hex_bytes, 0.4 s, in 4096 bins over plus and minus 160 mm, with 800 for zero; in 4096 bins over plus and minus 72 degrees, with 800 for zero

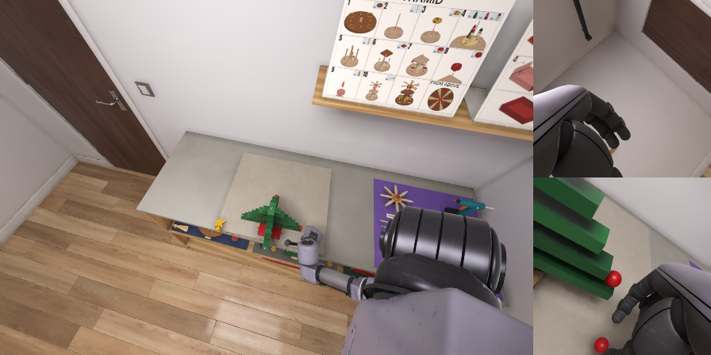R 181 980 283, 0 100 0, 44 0 90, 16, tips 15 25 125, 22 68 126, 5 44 74, -11 40 66, -27 37 59. L -422 550 -168, -64 72 27, 57 67 -47, 42, tips 15 -18 124, 23 -76 125, 5 -75 125, -13 -76 122, -34 -76 109. Base. Head -60 58. Camera 1045, 0 84 54, 100 0 0

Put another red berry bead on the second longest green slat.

7FF7F694C803805800D748008008008008008008008008008008008008008008008008008008008008008F5800800800800800800800800800800800800800800800800800800800800
